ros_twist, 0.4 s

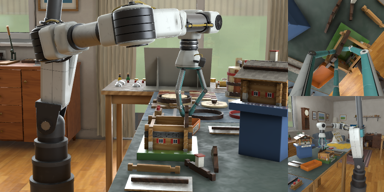R 494 -140 133, 0 0 -100, -100 3 0, 26, tips 0 -7 199, 22 13 199, -22 14 199. Base. Camera 432 -1606 425, -5 99 -16, 100 6 1

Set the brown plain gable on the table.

twist: {linear: {x: 0.008, y: -0.064, z: 0.115}, angular: {x: 0.01, y: 0.00, z: 0.31}}
gripper: {position: 0.011}
thumb: {thumb_x: 0.000, thumb_y: 0.000, thumb_z: 0.000}
index: {index_x: 0.000, index_y: 0.000, index_z: 0.000}
middle: {middle_x: 0.000, middle_y: 0.000, middle_z: 0.000}
cmd_vel: {linear: {x: 0.000, y: 0.000}, angular: {z: 0.000}}
